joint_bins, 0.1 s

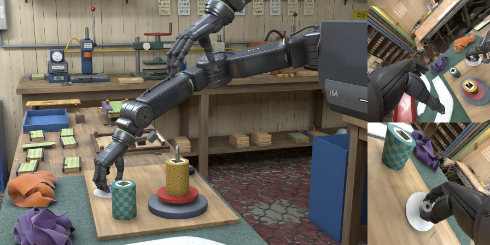R joints 75 36 -97 60 85 -33 3, 673 -226 30, 1 0 -100, 92 40 1, 20, tips 13 22 104, 20 54 106, 5 55 105, -8 33 53, -18 33 48. L joints 132 15 -113 98 92 -68 82, 522 -15 351, 0 0 -100, -100 0 0, 81, tips 13 10 103, 18 -89 104, 3 -90 105, -11 -90 102, -24 -88 86. Torso joints 720. Base. Camera 852 909 459, -31 -92 -22, -95 32 0

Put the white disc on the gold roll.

132 131 127 136 124 125 135 18 128 129 128 128 128 128 128 128 128 128 128 127 128 128 128 128 128 128 128 128 128 128 255 128 128 128 128 128 128 128 128 128 128 128 128 128 128 128 128 128 128 128
